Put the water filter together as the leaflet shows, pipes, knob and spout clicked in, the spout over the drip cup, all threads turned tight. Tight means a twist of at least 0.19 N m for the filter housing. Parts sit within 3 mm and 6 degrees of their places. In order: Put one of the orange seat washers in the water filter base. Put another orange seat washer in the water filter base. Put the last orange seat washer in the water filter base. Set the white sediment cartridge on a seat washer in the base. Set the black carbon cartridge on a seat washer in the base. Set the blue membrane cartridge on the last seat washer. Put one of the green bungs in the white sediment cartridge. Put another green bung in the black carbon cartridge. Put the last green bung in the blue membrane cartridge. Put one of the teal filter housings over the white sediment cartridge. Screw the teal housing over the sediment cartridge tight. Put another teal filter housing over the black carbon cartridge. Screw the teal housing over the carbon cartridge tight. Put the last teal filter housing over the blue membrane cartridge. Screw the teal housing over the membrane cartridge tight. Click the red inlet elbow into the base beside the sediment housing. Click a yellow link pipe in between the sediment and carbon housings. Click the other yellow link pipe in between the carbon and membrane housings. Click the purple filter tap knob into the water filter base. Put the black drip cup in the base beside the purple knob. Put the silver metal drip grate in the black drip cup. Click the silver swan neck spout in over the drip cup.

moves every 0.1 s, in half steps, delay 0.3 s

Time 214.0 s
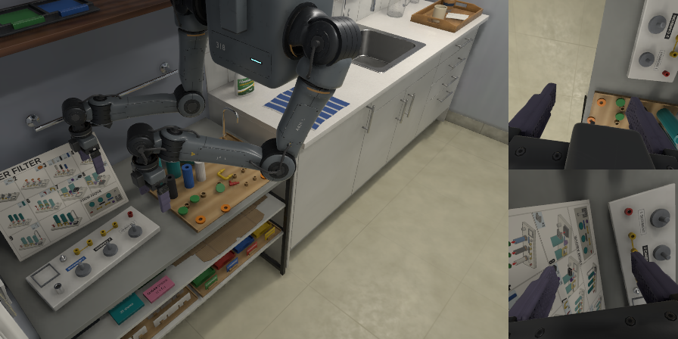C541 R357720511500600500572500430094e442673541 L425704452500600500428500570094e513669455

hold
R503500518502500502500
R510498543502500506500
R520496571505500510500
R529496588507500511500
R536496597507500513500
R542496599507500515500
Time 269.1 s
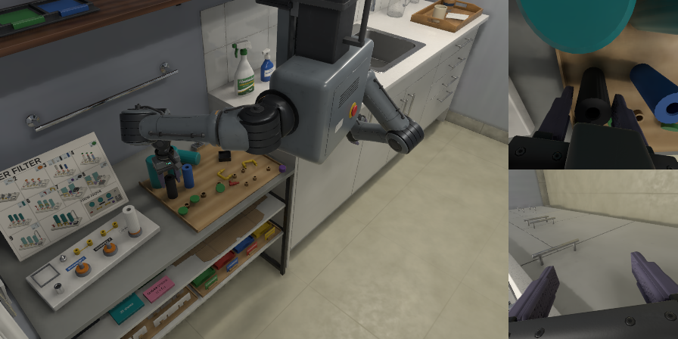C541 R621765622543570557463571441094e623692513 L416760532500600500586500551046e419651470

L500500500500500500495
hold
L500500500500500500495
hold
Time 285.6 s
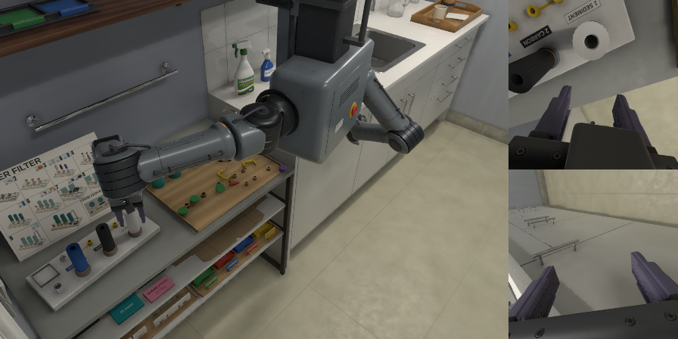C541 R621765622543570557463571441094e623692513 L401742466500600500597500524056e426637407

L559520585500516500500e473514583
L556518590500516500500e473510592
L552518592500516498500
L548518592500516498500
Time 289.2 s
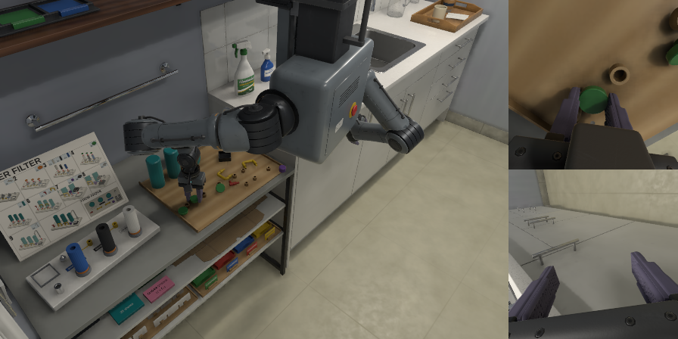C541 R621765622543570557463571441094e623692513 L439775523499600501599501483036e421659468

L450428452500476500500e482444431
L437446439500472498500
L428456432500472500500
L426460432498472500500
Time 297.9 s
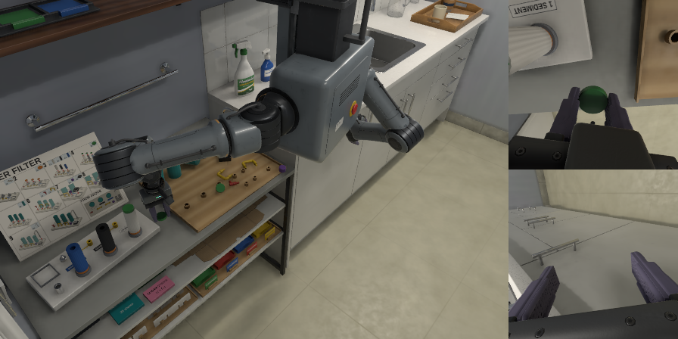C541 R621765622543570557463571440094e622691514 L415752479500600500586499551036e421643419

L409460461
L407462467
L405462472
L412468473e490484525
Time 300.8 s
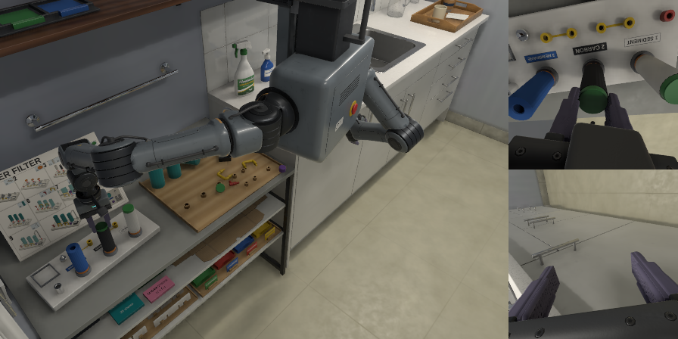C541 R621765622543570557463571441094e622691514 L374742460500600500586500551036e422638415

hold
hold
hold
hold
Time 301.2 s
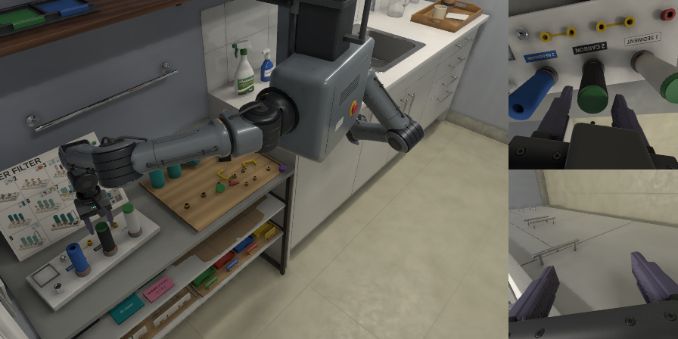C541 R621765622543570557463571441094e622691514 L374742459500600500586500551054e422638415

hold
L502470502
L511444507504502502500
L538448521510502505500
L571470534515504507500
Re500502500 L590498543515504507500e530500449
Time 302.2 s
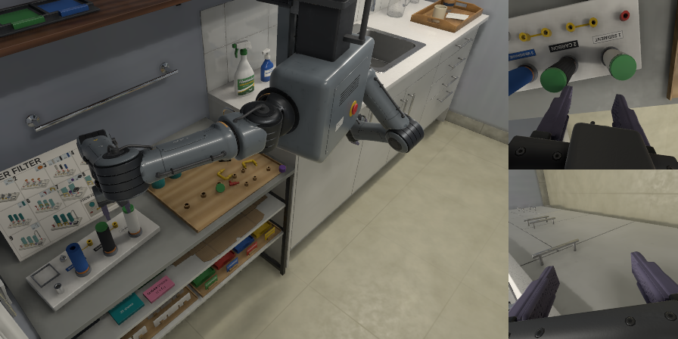C541 R621765622543570557463571441094e622691514 L390734467494599511588500548054e428635403

L591532555517504507500
L587532559517504509500
L585532563517506507500e487520517
L582532568517506507500e479520534
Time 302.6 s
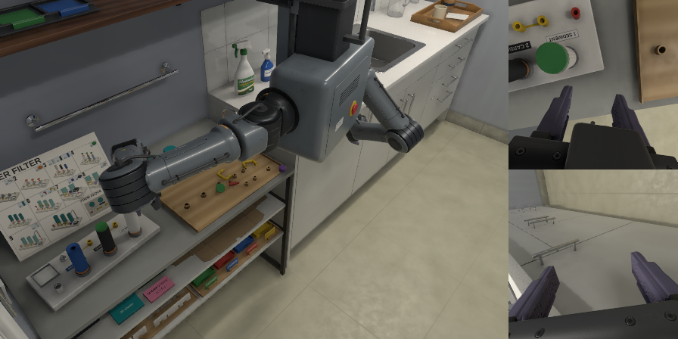C541 R621765622543570557463571441094e622691514 L411741478490597523589498545054e432639398

L576532572517504507500
L574532576517504507500
L571532580517506509500
L567530585517506509500e478554570
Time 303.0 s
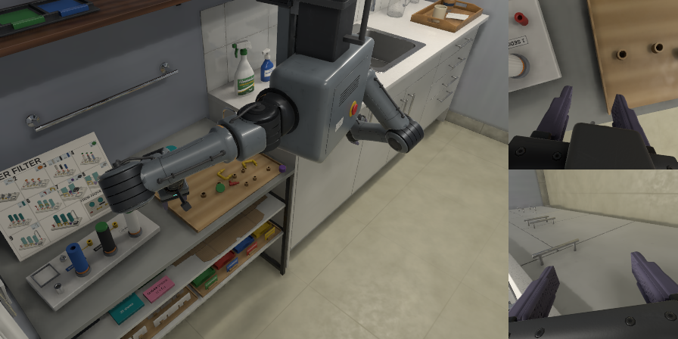C541 R621765622543570557463571441094e622691514 L427747491486593534591498542054e429644402

L563530587517506507500e482558578
L559532589517504507500e489564581
L557532590517504509500e497568585
L558530592517506509500e505566588
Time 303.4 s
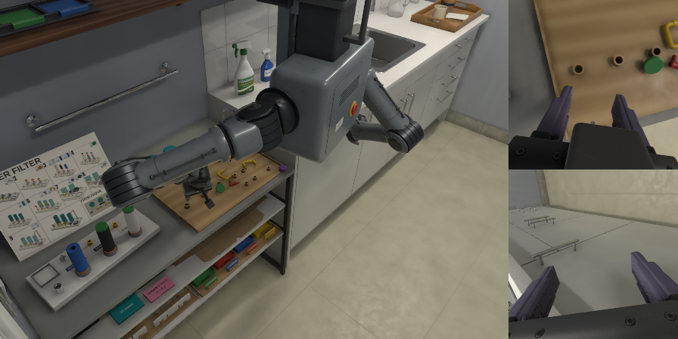C541 R621765622543570557463571441094e622691514 L445755511482587547593499538054e424655416

L553530588517506507500e511562585
L542526573513504507500e514550573
L530518554508502505500e515538555
L516508529506502502500e508518529
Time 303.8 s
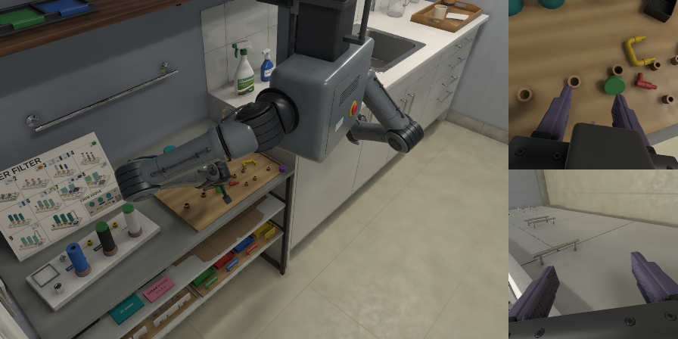C541 R621765622543570557463571441094e622691514 L458761530479579557594499535054e423669435

hold
hold
L498500500
hold
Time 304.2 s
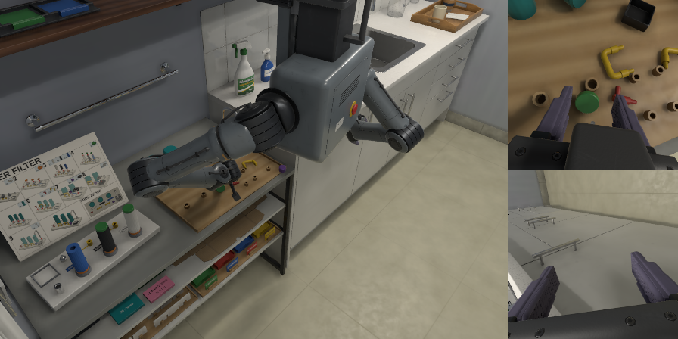C541 R621765622543570557463571441094e622691514 L464765540478575562594500533054e425677447

hold
L496524498500498502500
L494546497500496502500e518532501
L498546498e521538492
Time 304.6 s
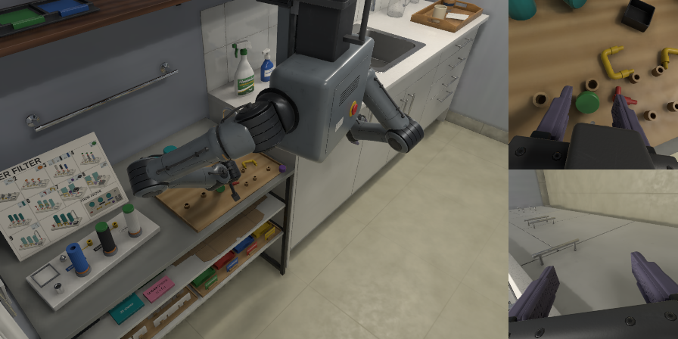C541 R621765622543570557463571441094e622691514 L464765540479575562594500533054e425677447

L498534498500498500500e518528495
L498520498
hold
hold
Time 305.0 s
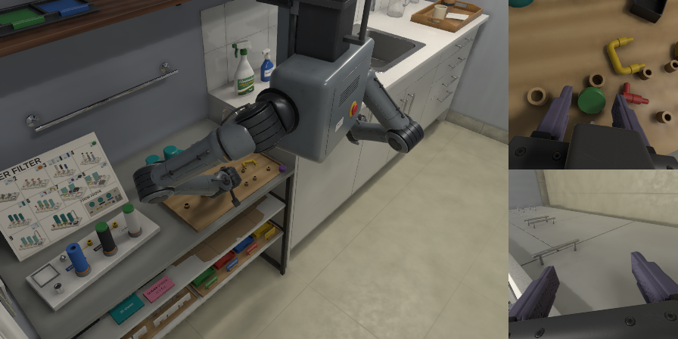C541 R621765622543570557463571441094e622691514 L463772540477575562594500535054e428682446

L502500500500500500460
L500500500500500500460
L500500500500500500460
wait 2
L500500500500500500460
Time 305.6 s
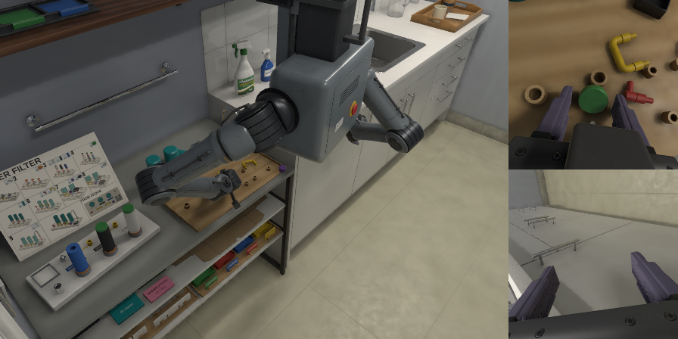C541 R621765622543570557463571441094e622691514 L463775539476575562594500535054e429684446

hold
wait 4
L498474496
L491450485498498498500
L470450456494494495500e479456445
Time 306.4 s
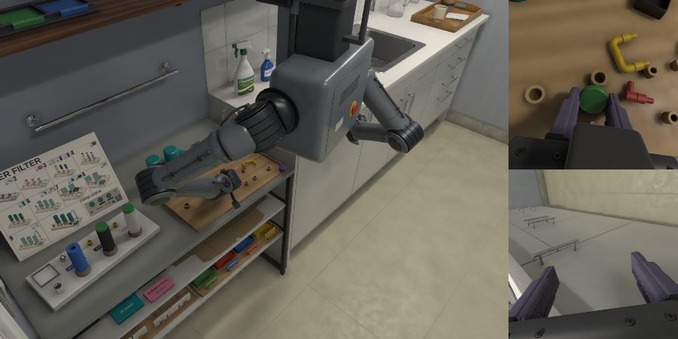C541 R621765622543570557463571441094e622691514 L463775539476575562594500535036e429684446

L452462430491492493500e480446425
L445468416489492493500e487442413
L445472412487492491500e495440412
L445474412487490491500e501438416
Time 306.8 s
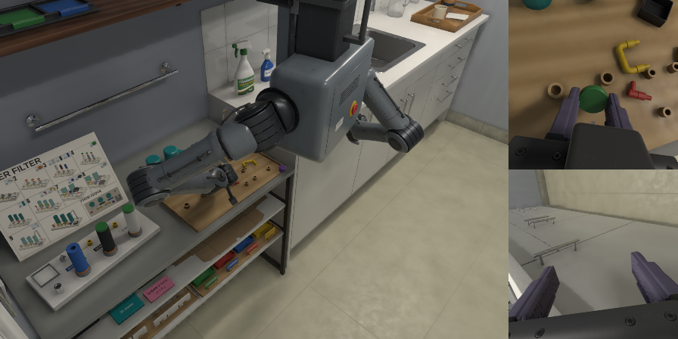C541 R621765622543570557463571441094e622691514 L459766533477577559593499538036e427679439

L443472414489490491500e509440419
L443472414489490491500e516440422
L443474414487490493500
L439472417487490493500
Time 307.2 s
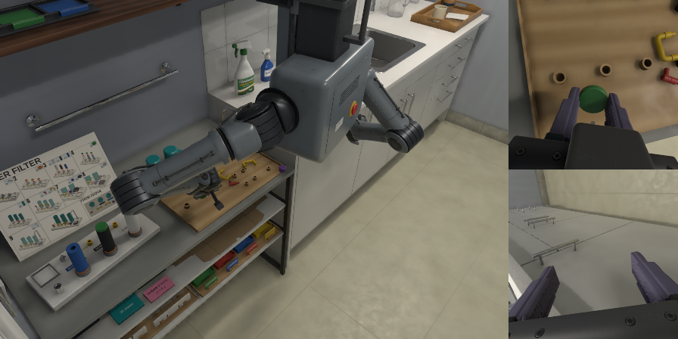C541 R621765622543570557463571441094e622691514 L446759514478583551590497544036e425665420

L437472419487490491500
L433472421487490491500
L432472423487490491500
L428472428489490491500
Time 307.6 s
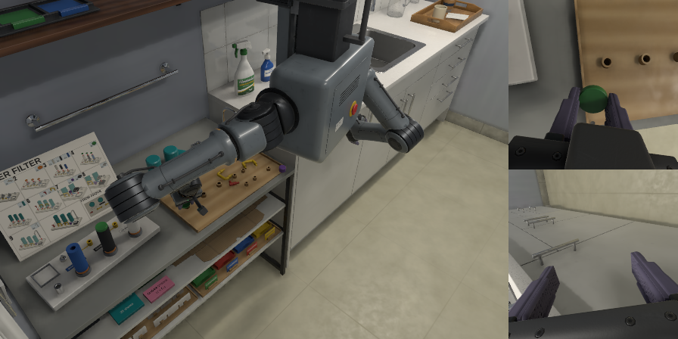C541 R621765622543570557463571440094e622691514 L433753495480589541586496551036e430653403

L426472430489490493500
L422472432487490493500
L421472436487490491500
L417470441487490491500
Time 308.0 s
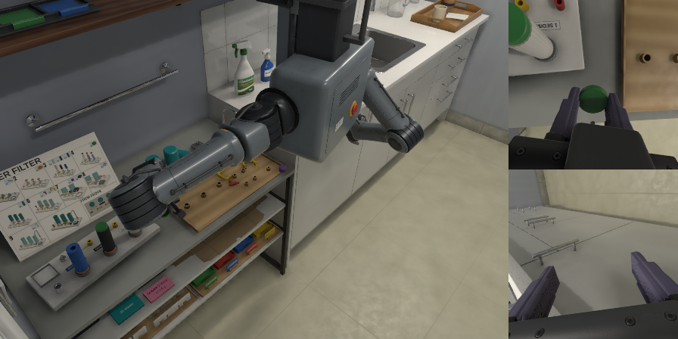C541 R621765622543570557463571440094e622691514 L418747478483593532581495558036e437645392

L415470441487490493500
L415472445487492493500e483486515
L415472447487492491500e476484524
L412472449487490493500
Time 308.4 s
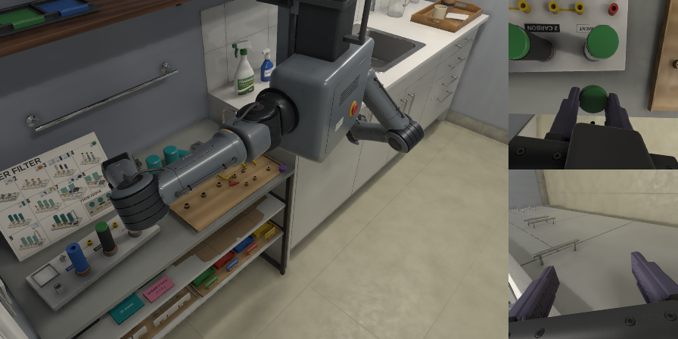C541 R621765622543570557463571440094e622691514 L400740464487597522576495564036e439642389

L412472449487490493500
L414472449489490493500
L414474449487490493500
L416492449487490491500
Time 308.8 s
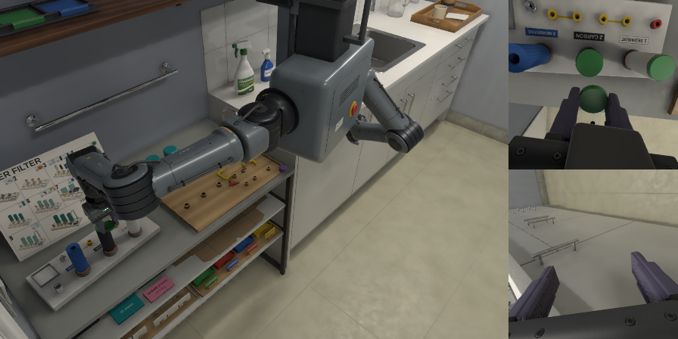C541 R621765622543570557463571441094e622691514 L381734453492599513571497570036e435639393

L422512456487490491500
L451534470490492495500
L481544488494496498500e483514538
L498534494e493506515
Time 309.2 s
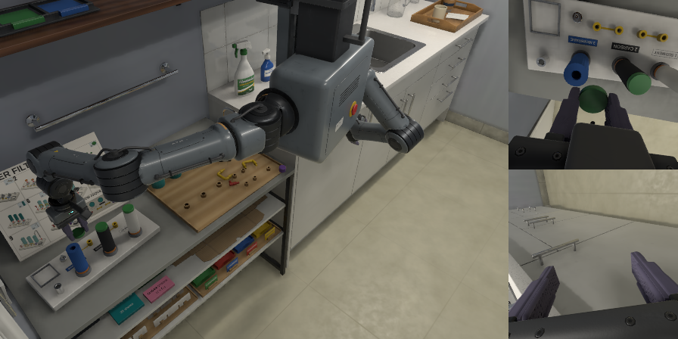C541 R621765622543570557463571440094e622691514 L362730442498600504566498575036e427638405

hold
hold
hold
L498506500498500502500
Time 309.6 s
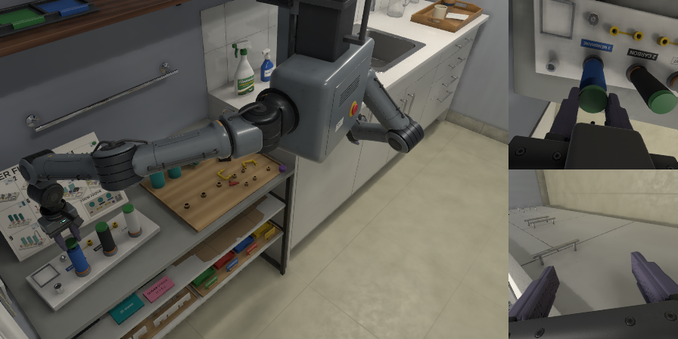C541 R621765622543570557463571441094e622691514 L358737439500600500564499577036e422641415

L498510502497500506500
L500514502
L500516500
L500518500
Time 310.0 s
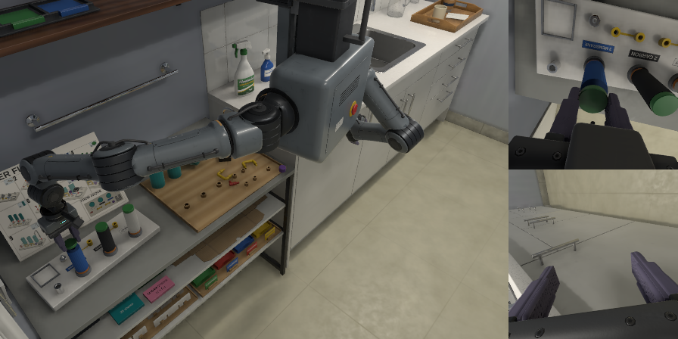C541 R621765622543570557463571441094e622691514 L357738439499600499563501577036e422641415

L500518500
L504522500
L506522500
L508524497
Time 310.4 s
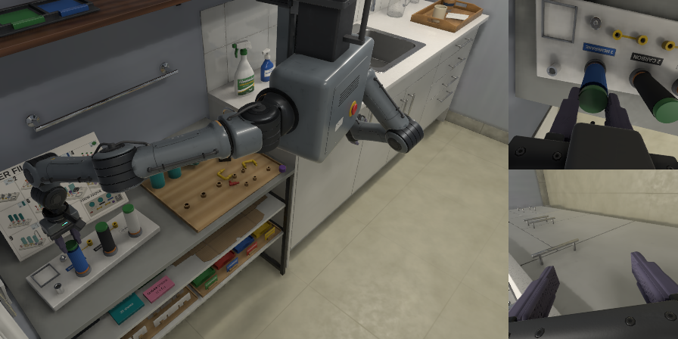C541 R621765622543570557463571440094e622691514 L357740439497600499563503577036e422642415

L510526499
L508524499
hold
L506512498
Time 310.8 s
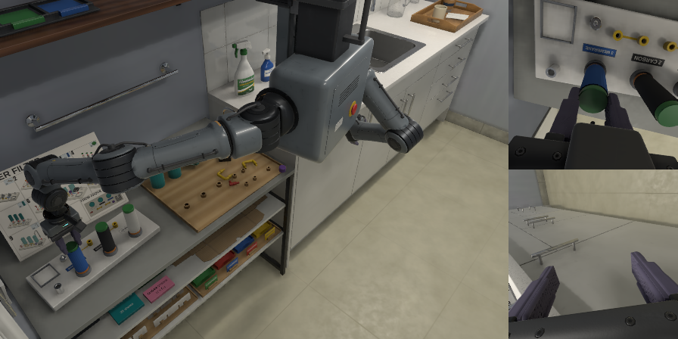C541 R621765622542570557463571440094e622691514 L357742439497600499563503577036e422643415

L504504498
hold
L502502498
hold
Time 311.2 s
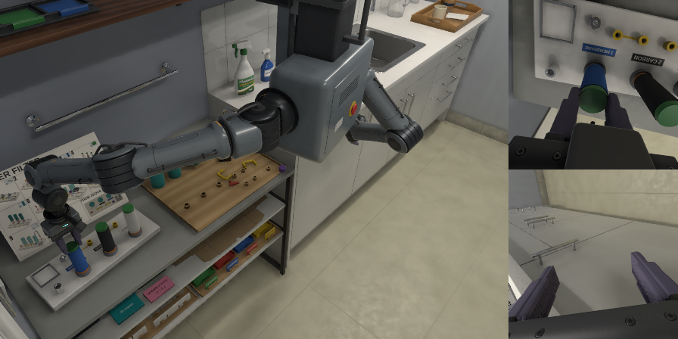C541 R621765622543570557463571441094e622691514 L357742439497600499563503577036e422643415

hold
L502502500498500500518
hold
hold
L502502498500500498500
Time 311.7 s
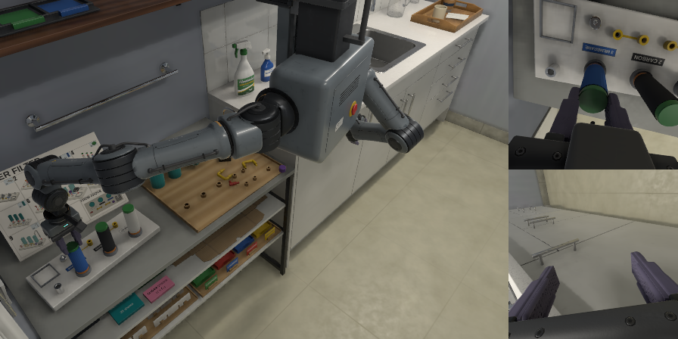C541 R621765622543570557463571441094e622691514 L357742439497600499563503577036e422643415

hold
hold
L498500502
hold
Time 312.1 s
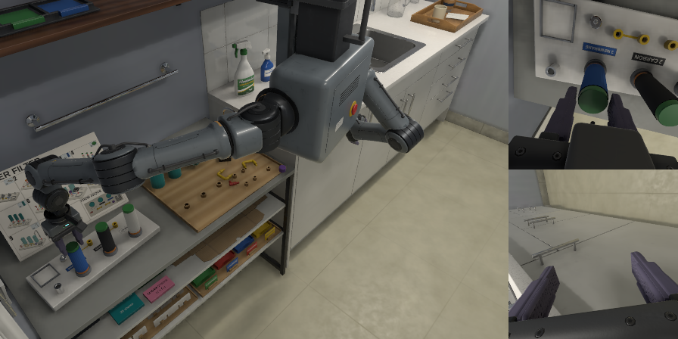C541 R621765622543570557463571441094e622691514 L357742439497600499563503577050e422643415

L500500500
hold
hold
L503476510
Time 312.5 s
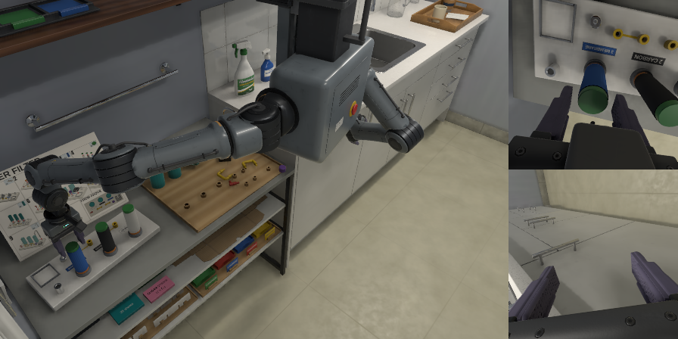C541 R621765622543570557463571441094e622691514 L357742439497600499564503577054e422643416

L510456523
L523466554
L535488583500500500503
L542500601
L544502601500500498504e487494533
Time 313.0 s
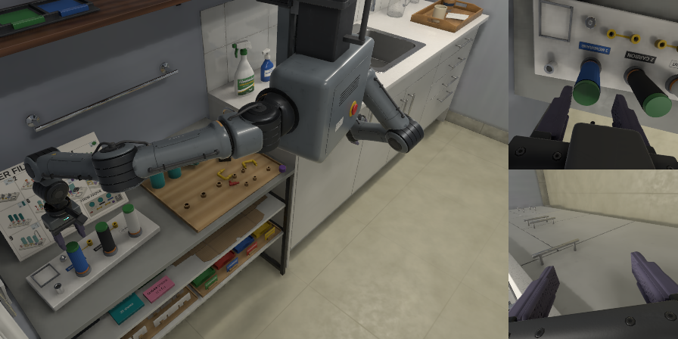C541 R621765622543570557463571441094e622691514 L359736442497600499563503577054e422641414

L544502599
L542500599
L542502599
L542502599502500498503
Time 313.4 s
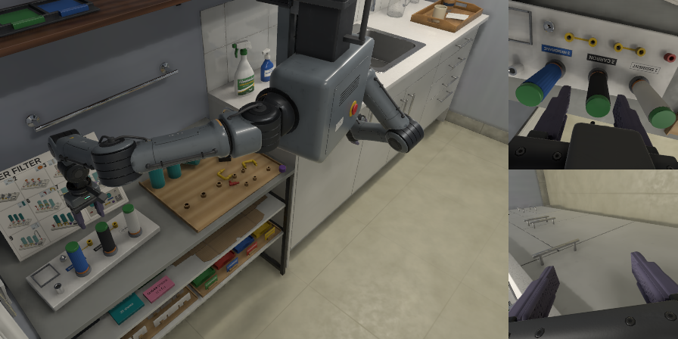C541 R621765622543570557463571441094e622691514 L368736464498600498563503577058e421640418

L542502601
L542500599e487502563
L542500601e490484573
L542500599e492486577
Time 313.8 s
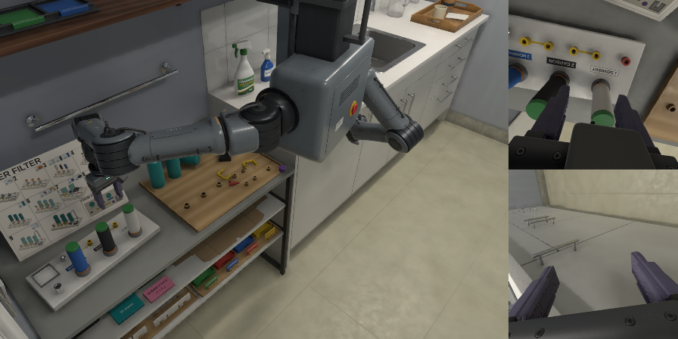C541 R621765622543570557463571441094e622691514 L378736486498600499563502577061e418641429

L542500599e496500577
L544504597500500498504e501508580
L544500599e505490588
L542500599502500500505e509490586
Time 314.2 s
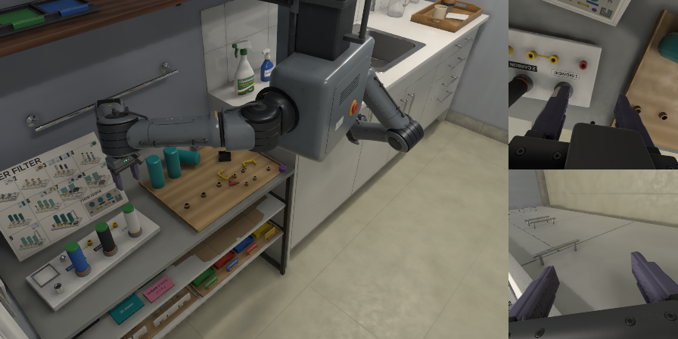C541 R621765622543570557463571441094e622690514 L387736508498600499563502577061e416640444

L540500599e515502583
L542502599e521510589
L544502599e528508592
L542500599
